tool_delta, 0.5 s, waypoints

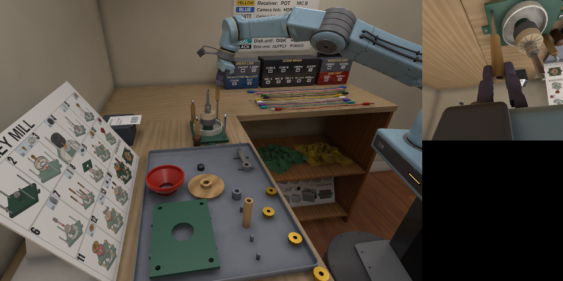R 26 273 926, -29 95 -5, 19 1 -98, 17. Camera 451, 0 50 86, 100 0 0

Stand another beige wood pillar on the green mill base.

R519500559500500500496
